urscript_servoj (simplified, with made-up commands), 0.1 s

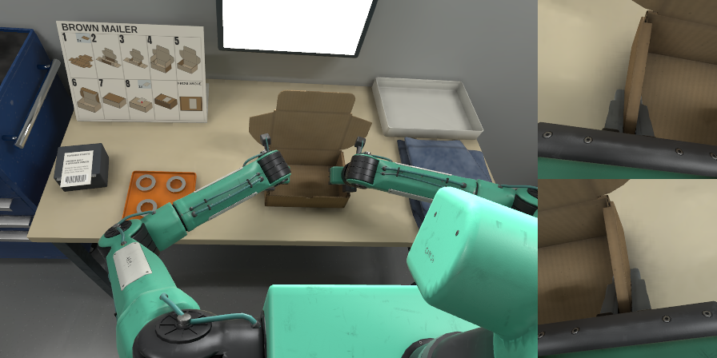R joints 61 31 -89 96 37 -70 74, 629 -114 821, 45 0 -90, 0 -100 0, 10. L joints 43 28 -65 96 27 -80 59, 624 116 822, 43 1 -90, 0 -100 -1, 9. Torso joints 702. Base. Camera 36 192 1733, 54 -8 -84, -2 -100 8
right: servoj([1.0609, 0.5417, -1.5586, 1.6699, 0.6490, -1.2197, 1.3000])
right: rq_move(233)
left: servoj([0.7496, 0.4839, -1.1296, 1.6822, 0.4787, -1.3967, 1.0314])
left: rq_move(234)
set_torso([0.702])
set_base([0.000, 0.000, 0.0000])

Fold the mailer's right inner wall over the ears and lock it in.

right: servoj([1.0601, 0.5423, -1.5554, 1.6731, 0.6483, -1.2230, 1.2992])
right: rq_move(236)
left: servoj([0.7450, 0.4887, -1.1345, 1.6979, 0.4471, -1.3850, 1.0443])
left: rq_move(255)
set_torso([0.701])
set_base([0.000, 0.000, 0.0003])
